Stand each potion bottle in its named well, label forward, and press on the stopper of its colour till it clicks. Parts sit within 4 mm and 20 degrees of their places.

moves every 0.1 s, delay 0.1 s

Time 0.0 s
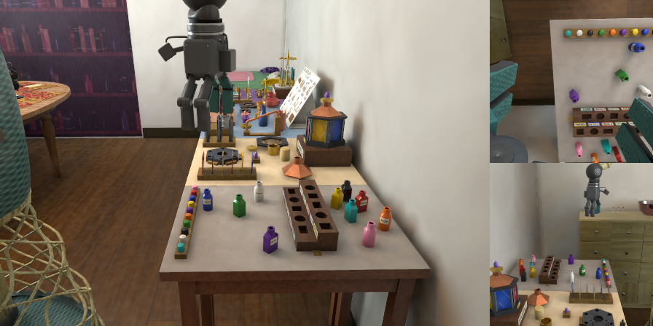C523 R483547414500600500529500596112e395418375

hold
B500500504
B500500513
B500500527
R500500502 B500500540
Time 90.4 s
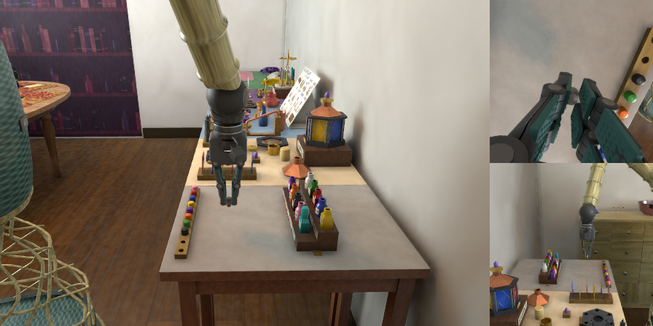C523 R494596438499600500400499498012e459446370

R555491535e519523516
R555491535e519524518
R554491534e518524523
R554492535e517525526
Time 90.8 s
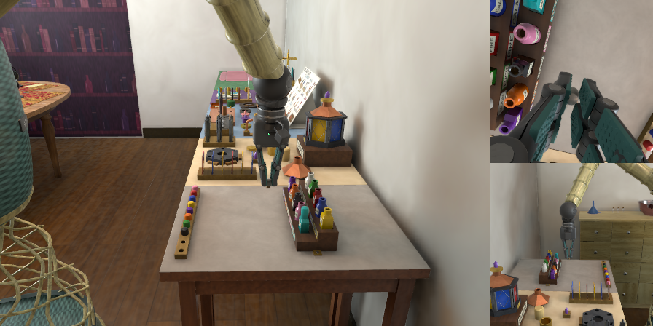C523 R518592453499600500400499498012e468456377

R549494532
R541495527
R530496519
R519497513
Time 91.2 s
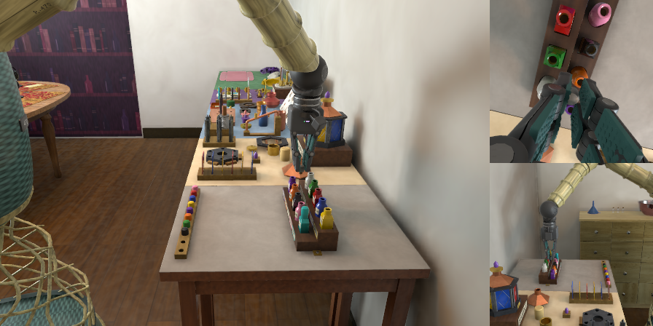C523 R539589466499600500400499498012e474467388

R510499507
R504500503
hold
hold
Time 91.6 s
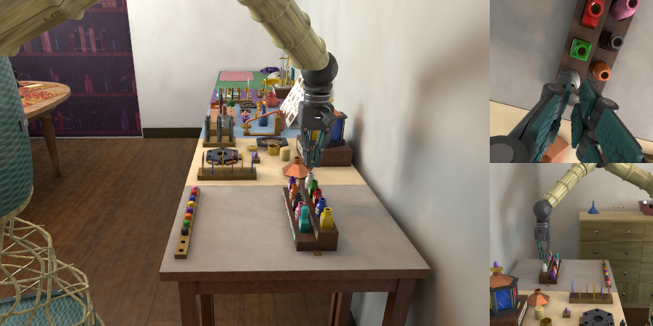C523 R545588470500600500400500498012e476470392

R500503499
R500506499
R500508500
R500508501
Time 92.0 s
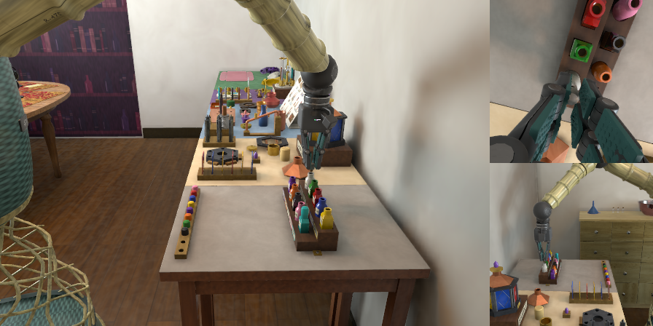C523 R545590469500600500400500498012e476470392

R500509500
R500511500
R500514500
R499519500
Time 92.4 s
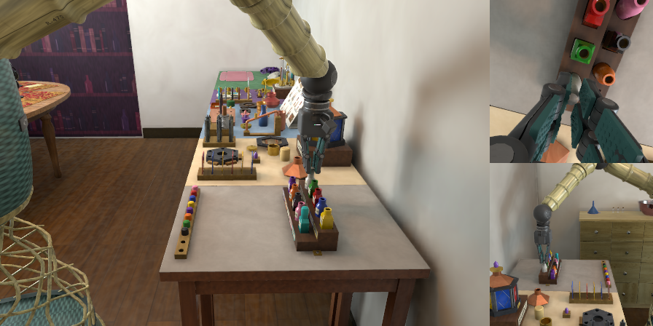C523 R545592470501600500400501498012e477472393

R499520500
hold
R499520500
hold
R499521500
R499523500
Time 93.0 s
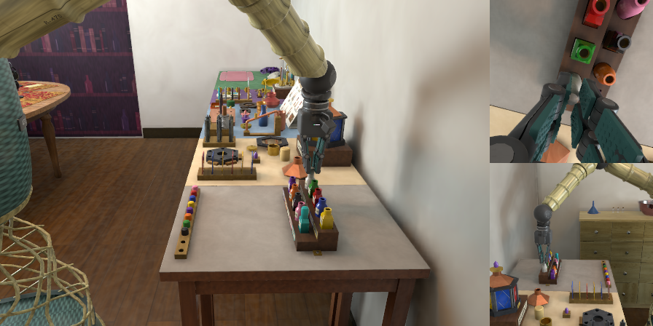C523 R545593470501600500400501498012e477472394

R499526500
hold
R500525499e507514499
R500525500
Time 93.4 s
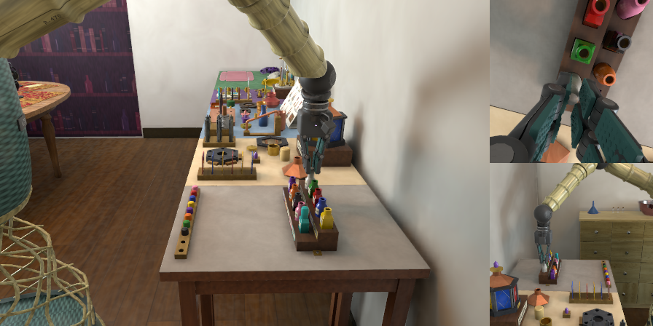C523 R545593470501600500400501498012e477472394

hold
R500523500
R500513499
R500503499
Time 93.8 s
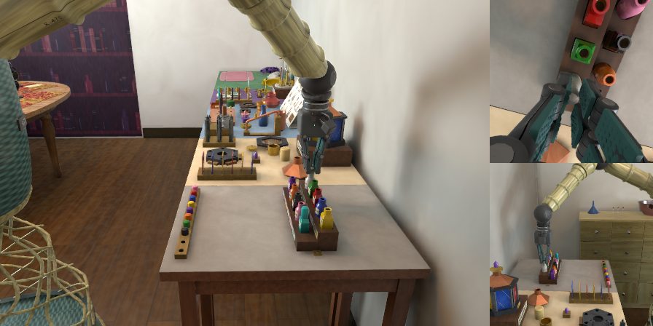C523 R545593470501600500400501498012e477473393

R500501500
R499501500
hold
hold
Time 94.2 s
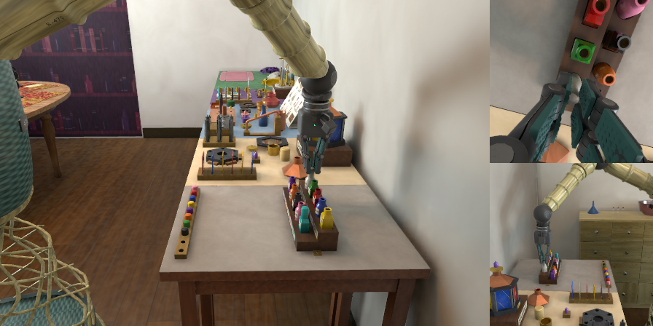C523 R545593470501600500400501498012e477472393

R500500500500500501516
hold
hold
hold
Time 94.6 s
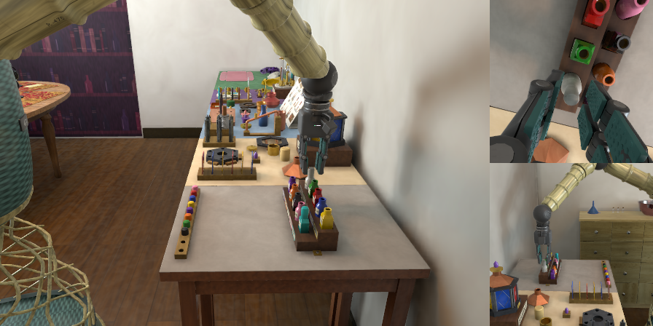C523 R545593469500600500400500498028e477473392

R499499500
R500491500
R499482500
R495480498
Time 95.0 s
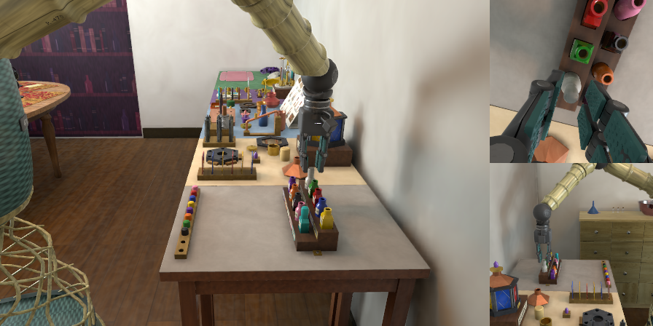C523 R545590469500600500400500498028e477472392

R489485495
R479493489
R468500483e490482480
R458505477e488480476
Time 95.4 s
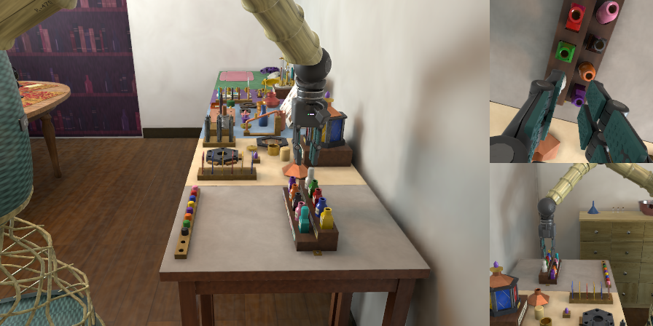C523 R538585466500600500400500498028e473465389

R450509474e485477476
R446512472e484477478
R444513471e484478481
R444515470e484480485
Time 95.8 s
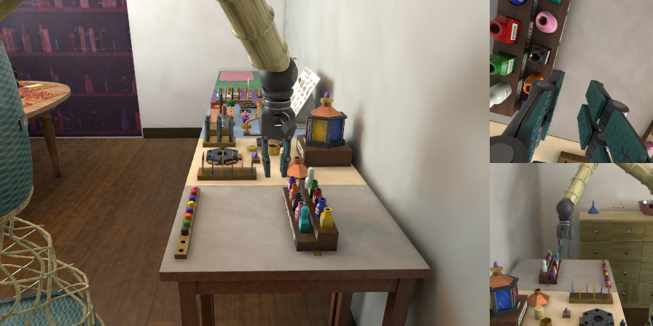C523 R516589455501600500400501498028e467455379

R445516471e485482489
R445516471e485483493
R445516471e485482498
R445516471e486483505
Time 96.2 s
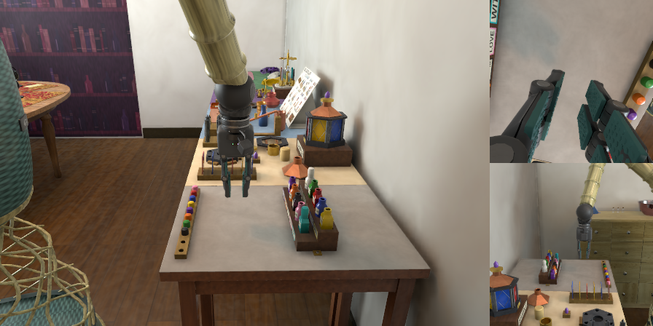C523 R492596442500600501400500498028e460446374

R447516473e486483511
R455515477e489487517
R464514481e492490520
R475512487e496494520
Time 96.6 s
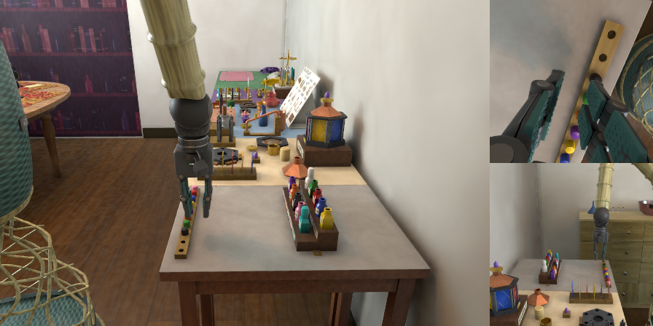C523 R471603431500600501400500498028e454439379

R485509492
R493505496
hold
hold
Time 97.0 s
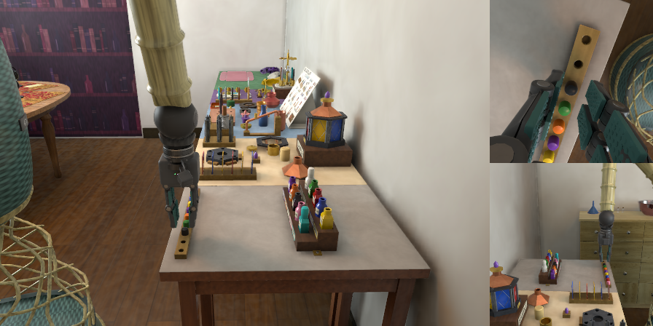C523 R465607428500600500400500498028e452437386

hold
R501508501
R501515501
R501515501
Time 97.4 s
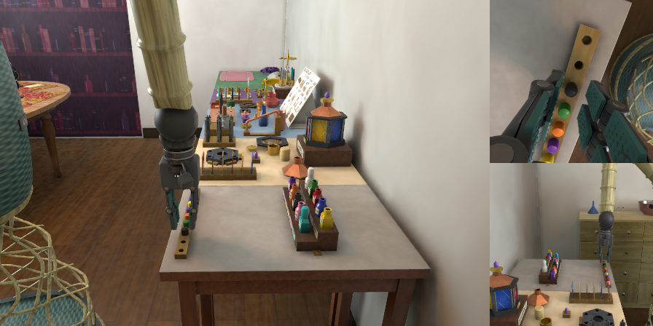C523 R465609428500600500400500498028e453438387

R500511501
R500506500
hold
hold
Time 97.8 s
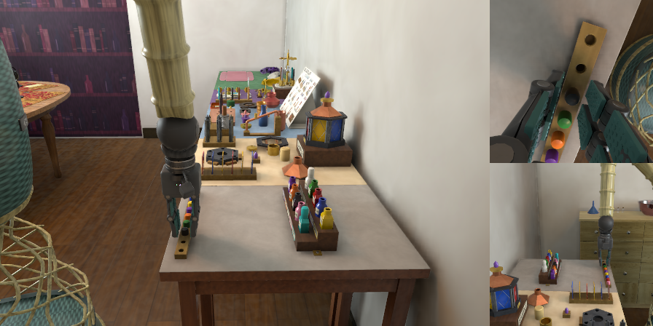C523 R465613428499600500400499498028e455440394

hold
R499500501500500500472
hold
R500500500
hold
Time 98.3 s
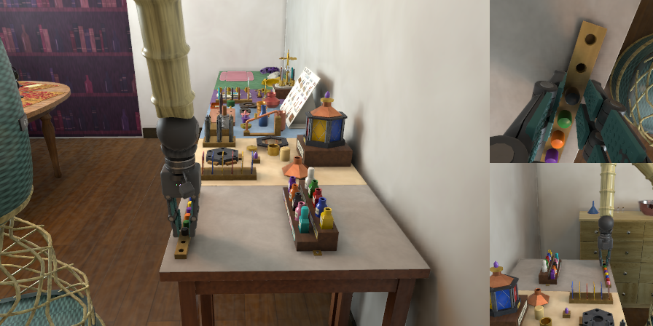C523 R465613428499600500400499498014e455440395

hold
hold
R500495500
R500486500
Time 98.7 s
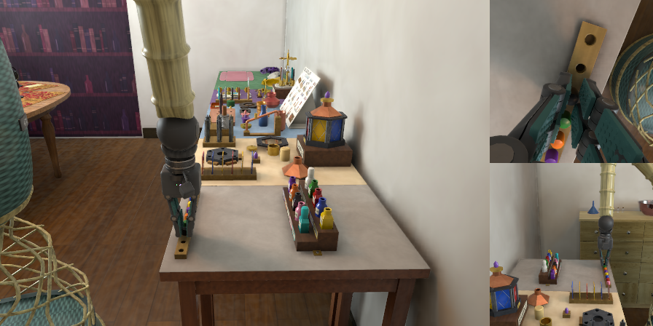C523 R465613428499600500400499498012e455441394

R503480501
R507478503
R516481506e499500465
R526485510e505507468
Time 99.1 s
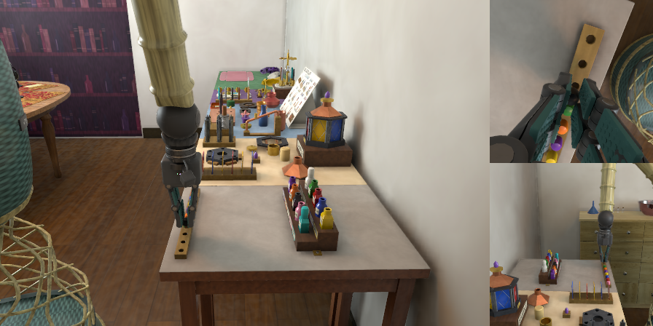C523 R467606428500600500400500498012e452437384

R538488513e510513474
R548490517e514518481
R553491519e517521487
R555493520e517521494
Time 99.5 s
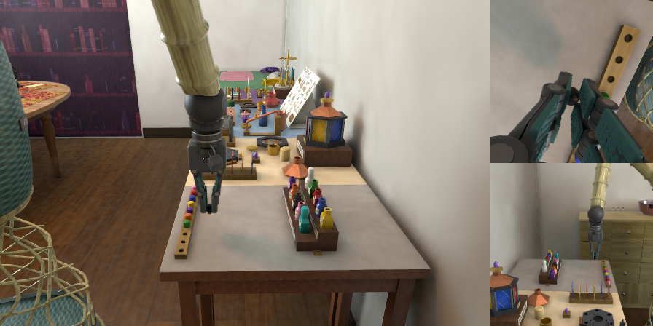C523 R482600434499600500400499498012e456442372

R556493520e517521500
R556494520e517522504
R556494519e518523507
R555495519e517523511
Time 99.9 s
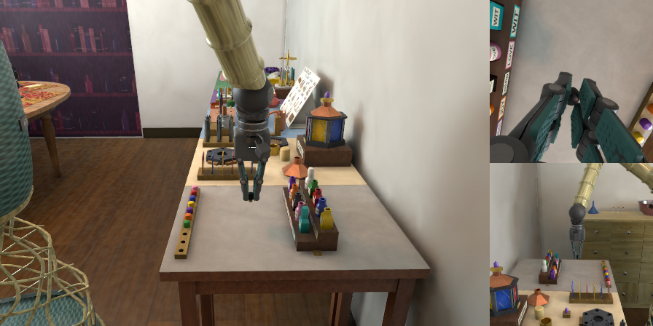C523 R507596442499600500400499498012e464452371

R550496518e515521513
R541497516e513518512
R531497512500500498500e509513510
R520498507
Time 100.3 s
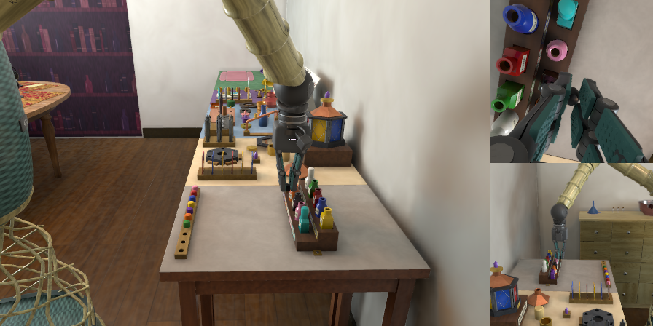C523 R528594450499600500400499498012e471462375

R510499504
hold
hold
hold
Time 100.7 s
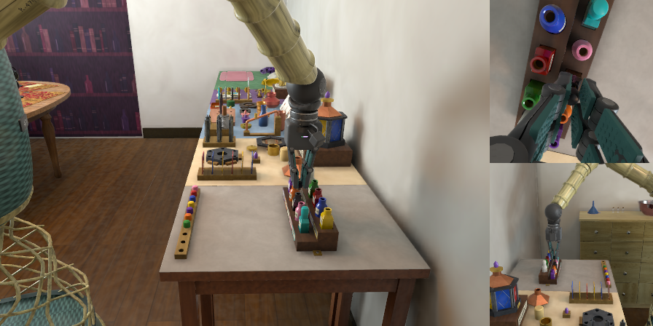C523 R534594452500600500400500498012e473465377

R499503501
R499506501
R499508500
R500509500
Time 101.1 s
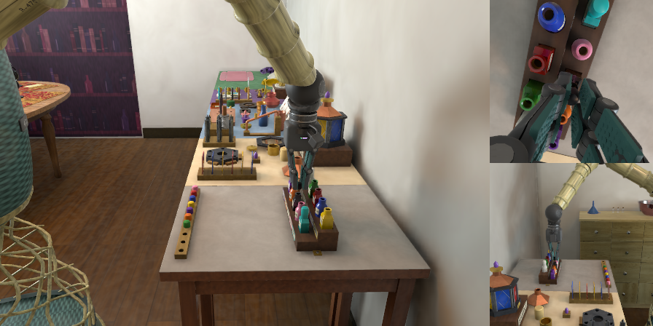C523 R534595452500600500400500498012e473465378

R500509500
R500510500
R499511500
R499516500
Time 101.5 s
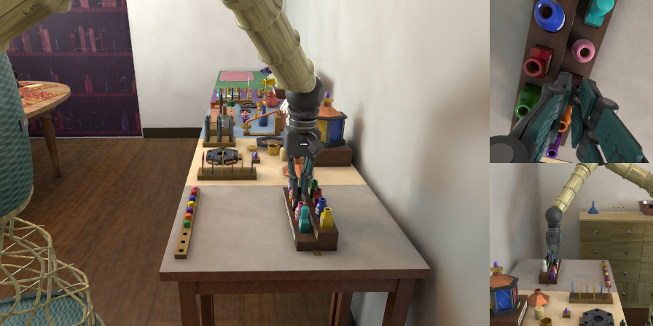C523 R534599452500600500400500498012e474467379

R499520500
R499522500
R499523500
hold
